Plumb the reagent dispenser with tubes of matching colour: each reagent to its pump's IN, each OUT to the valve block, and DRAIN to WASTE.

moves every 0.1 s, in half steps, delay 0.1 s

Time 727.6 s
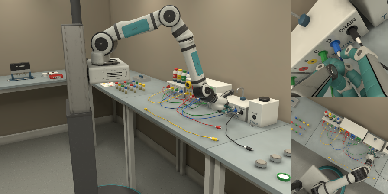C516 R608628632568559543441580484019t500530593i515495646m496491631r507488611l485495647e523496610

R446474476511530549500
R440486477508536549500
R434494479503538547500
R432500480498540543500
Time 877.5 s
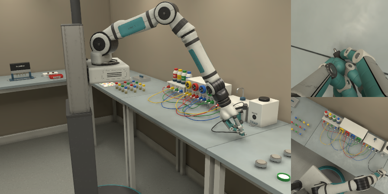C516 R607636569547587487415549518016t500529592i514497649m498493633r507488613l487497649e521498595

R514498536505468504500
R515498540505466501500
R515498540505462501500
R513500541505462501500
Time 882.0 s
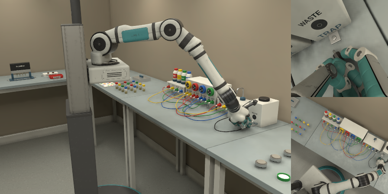C516 R623642603552576539439565454017t500529594i518494648m499494633r507488613l483495647e527516596

R497498499i501499499
R495498496500496500500t500499506
R492498491500490500500i500500499
R490498487500486500500
R487500487500486500500t500498504
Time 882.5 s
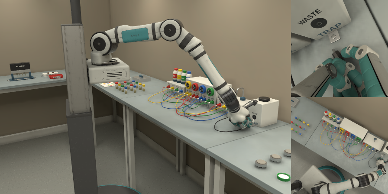C516 R623642601550576541441565452017t500530595i518494647m498494633r507489614l483495647e527517594

R488500488500488500500t500497503r503498494
R490498492500492500500
R494498494500496500500t500498504
R497498499500498500500
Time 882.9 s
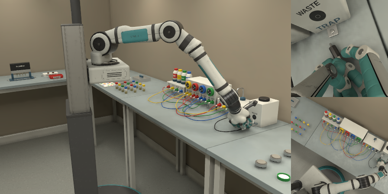C516 R621642599546576545445564447016t500529593i518494647m499494633r507489613l483495647e526518592

Rt500499505
Rt500499506
Rt500499506
hold
hold
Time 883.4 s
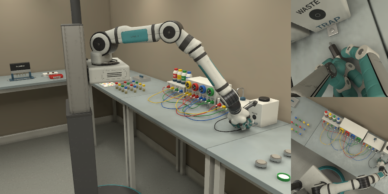C516 R621642599546576545445564447017t500530595i518494647m499494633r507489613l483495647e526519592

R496498500t500498504
Rt500498503
hold
Rt500498504
Rt500498505
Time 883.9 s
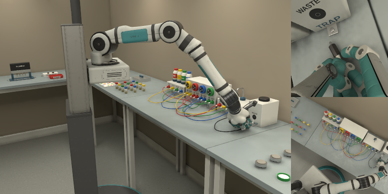C516 R620642599546576545445564447016t500529594i518494647m499494633r507489613l483495647e526518592

hold
Rt500499506i497501500l503501500
Rt500499506
hold
Ri497501500l503501500
Rt500498504i497501500l503501500
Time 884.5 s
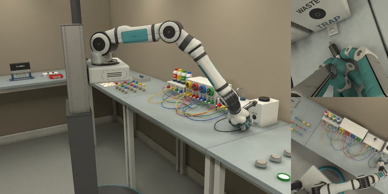C516 R620642599546576545445564447017t500530594i515495647m499494633r507489614l486496647e526518592

Rt500498503i497501500
Ri497501500l503501500
Rt500498504i497501499l503501499
Rt500498505i497501500l503501500
Rl503501499
Rt500499505i497501499
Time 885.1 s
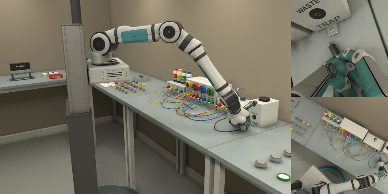C516 R620642599546576545445564447016t500529594i510496647m499493633r507489613l490497647e526518592

Rt500499506i497501499l503500499
Ri497501499
R498496501l504499499
Rt500498503
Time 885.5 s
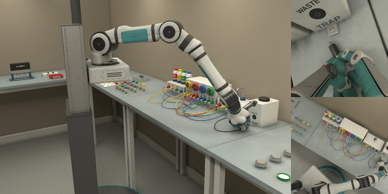C516 R620642599546576545445564447017t500530594i509497647m499493633r507489614l490497647e526518592

R498494501i497501499l504498499
R497492499l505498499
R497490499
R496490500t500498505i496501498l506500497
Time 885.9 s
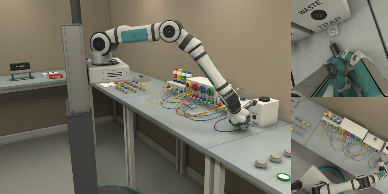C516 R620641599546576545445564447017t500529593i509497647m499493633r507489613l491496648e526517592

R498488501
R498484501
R498486501
R498492501
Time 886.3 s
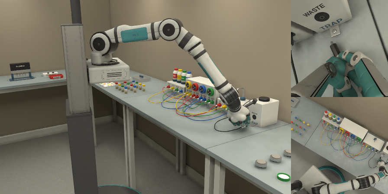C516 R620638599546576545445564447017t500529594i509498647m499493633r507489613l491496648e526515592

hold
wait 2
R498502501
R498508501
R497510499
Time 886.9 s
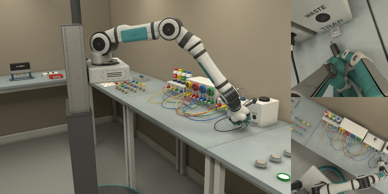C516 R620639599546576545445564447017t500529593i509498647m499493633r507489613l491496648e526516592

R497508499
hold
R498500501
hold
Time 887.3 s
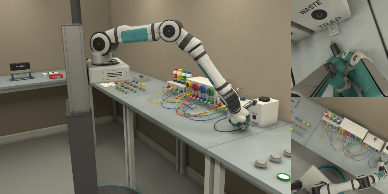C516 R620641599546576545445564447017t500529594i509498647m499493633r507488613l491496648e526517592

hold
Rt500499504i503499500l497499500
hold
hold
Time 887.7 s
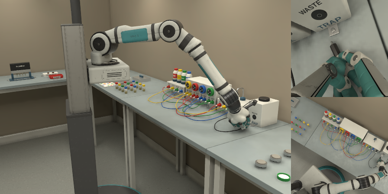C516 R620641599546576545445564447016t500529593i510498647m499493633r507489613l490496648e526517592

Ri503499500l497499500
Ri503498500l497499500
Rt500499505
Rt500499505i503498500l497500500
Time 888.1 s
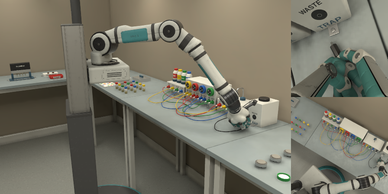C516 R620641599546576545445564447017t500529594i513496647m499493633r507489613l487495647e526517592

Rt500499506l497500500
hold
Rl500500499
Rt500498503
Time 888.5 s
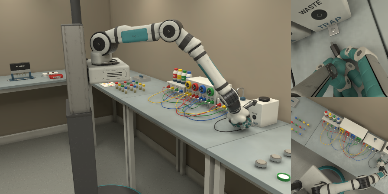C516 R620641599546576545445564447016t500529594i515495647m499494633r507489614l485495647e526517592

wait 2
R498498501497500502500
R498498501492500507500
R501496502488498512500t500499505
R501494502484498516500t500499505
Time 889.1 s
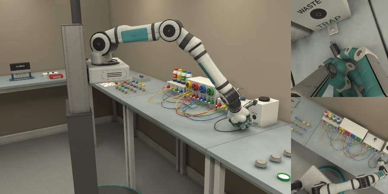C516 R620641599542581542442559444016t500529594i515495647m499494633r507489613l485495646e526517594

R502494503482500517500t500499506
R502496503482500517500
R501498502483498515500
R501498502487498513500t500498503
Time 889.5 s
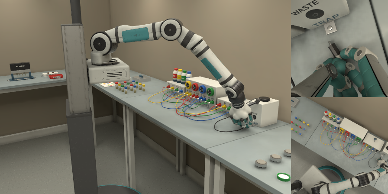C516 R621641599530590530436543436016t500530595i515495647m499494633r507489614l485495646e528516598

R500498500489500509500
R498502501494500506500
hold
hold
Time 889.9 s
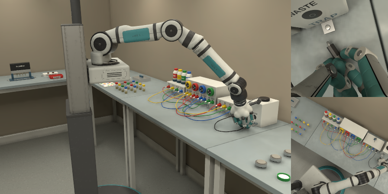C516 R621642599527593527435538435017t500529595i515495647m499494633r507489613l485495646e528518600

Rt500499505
Rt500499505
Rt500499505
R497498499t500499505
R495498499
Rt500498503
hold
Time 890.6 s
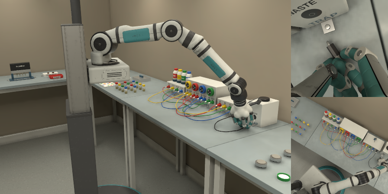C516 R620642599527593527435538435016t500530595i515495647m499494633r507489614l485495646e528517600

hold
Ri497501500l503501500
hold
Rt500499505
Rt500499505i497501500l503501500
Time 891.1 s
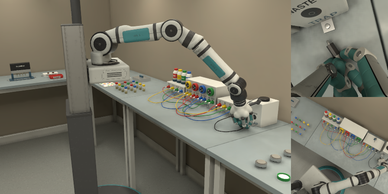C516 R620642599527593527435538435016t500529595i513496647m499494633r507489613l488496647e528517600

Rt500499506i497501500l503501500
hold
R498498501i497501499l503501499
Rt500498503i497502499
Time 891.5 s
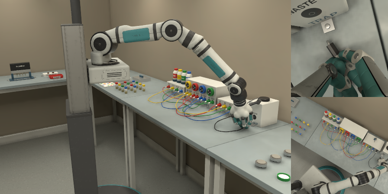C516 R620642599527592527435538435016t500530595i510496647m499494633r507489614l489497647e528517600

Rl503501500
Ri497502499
hold
Rl504500499
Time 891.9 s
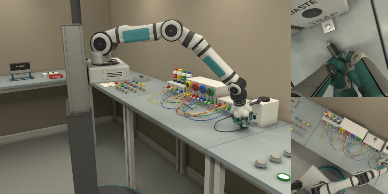C516 R620641599527592527435538435016t500529594i509498647m499493633r507489613l490497648e528517600

Rt500499505i497500499l505499498
Rt500499505i496500499l506499497
Rt500499505i496499499l506499497
R498498501t500499505i495499498
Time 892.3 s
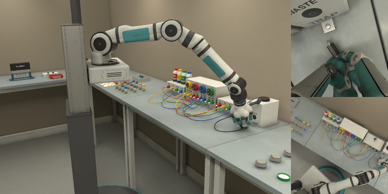C516 R620642599527592527435538435017t500529596i509497647m499493633r507489613l491497648e528517600

R498496501i495499498l506500497
Rt500498503
R498494501
Rl507499497
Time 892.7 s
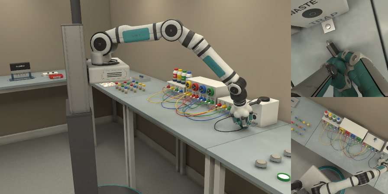C516 R620641599527593527435538435016t500529594i508497648m499493633r507489614l491497647e528517600

R497490499
R497488499
R500484500t500499505
R498486501t500499505
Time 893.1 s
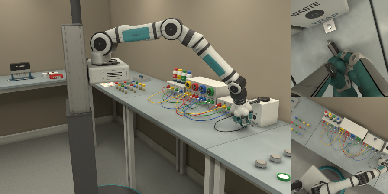C516 R620639599527592527435538435017t500529594i507496647m499492633r507489613l493497647e528515600

R498490501t500499506
Rt500499505
hold
Rt500498503
Ri503500501l497500501
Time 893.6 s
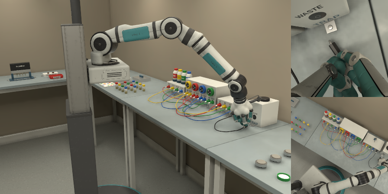C516 R620638599527593527435538435017t500529594i508496648m499493633r507489614l491497648e528514600

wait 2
Ri503500500l497499500
Ri503500500l497499500
Rt500499505i503500500
Rt500499505i503499500l497499500
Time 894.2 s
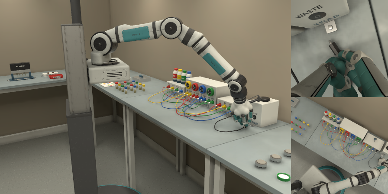C516 R620638599527593527435538435017t500529595i512496648m499493633r507489613l488496648e528514600

Rt500499505i503499500l497499500
Ri503499500l497499500
Rt500498503i503499500l497499500
Ri503499500
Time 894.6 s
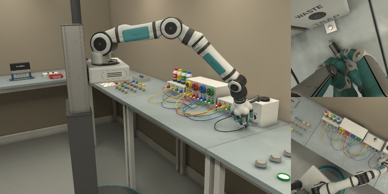C516 R620638599527593527435538435016t500529594i515495648m499494633r507489614l484495648e528514600

Ri501500499l499500499
Rl500500499
Rr502498495
R497498499502500496500
R497500499508500493500t500499505
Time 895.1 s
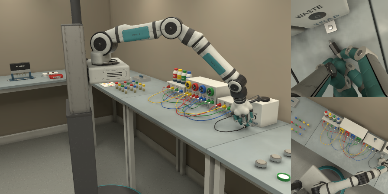C516 R620638599527592528435539435016t500529594i516495647m499494633r507489613l484495647e527514600

R497504499512500488500t500499505
R497506499516500484500t500499505
R496506498519500482500t500499505
R496506498519500482500t500498503
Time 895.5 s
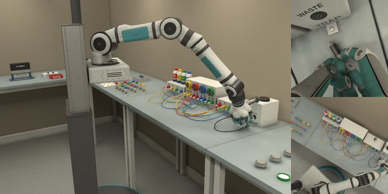C516 R621640599538584539441554441016t500530595i516495647m498494633r506489614l484495647e527515596

R497506499516500484500
R497506499512500486500
R498506501508500490500
R498506501504500495500
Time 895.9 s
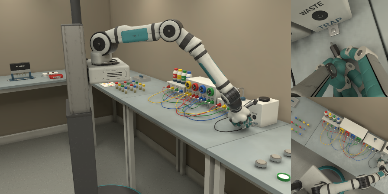C516 R621641599545577545445563445016t500529594i516495647m498494633r507489613l484495647e526518593

R498504501503500498500
Rt500499505
Rt500499505
Rt500499505
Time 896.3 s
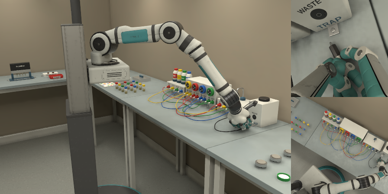C516 R621642600545576546446565446016t500529595i516495647m499494633r507489613l484495647e526519592

Rt500499505r503498495
R497498499t500498503r503498495
R495498499r503498495
hold
hold
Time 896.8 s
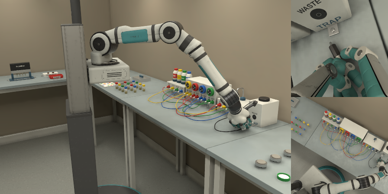C516 R620642599545576546446565446016t500529593i516495647m499494633r507489614l484495647e526519592

hold
Rt500499504i497501500l502501500
Rt500499505
Rt500499505
Rt500499505i497501500l503501500
Rt500499505
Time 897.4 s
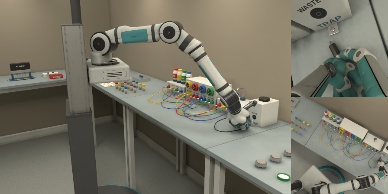C516 R620642599545576546446565446016t500529595i513496647m499494633r507489613l486496647e526519592

Rt500498503i497501500
Rl503501500
hold
hold
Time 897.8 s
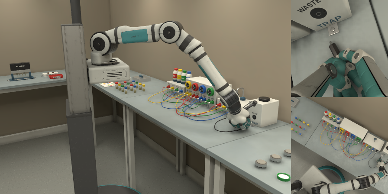C516 R620642599545576546446565446016t500528593i510497647m499494633r507489614l489497647e526519592

Rt500499504
hold
R498496501t500499505
Rt500499505
